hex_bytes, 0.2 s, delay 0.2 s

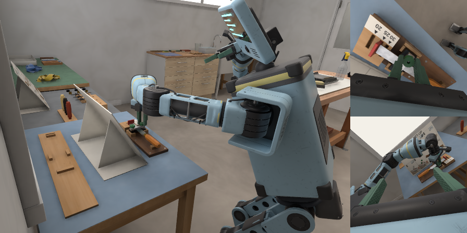R 191 149 1086, -80 37 -47, -35 34 87, 110. L -138 496 1065, 0 100 0, 89 0 -45, 25. Base. Camera 567, 3 39 92, 100 -7 0

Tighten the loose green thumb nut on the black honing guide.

8008008008008008000008008008008027FBD69FFF800800800
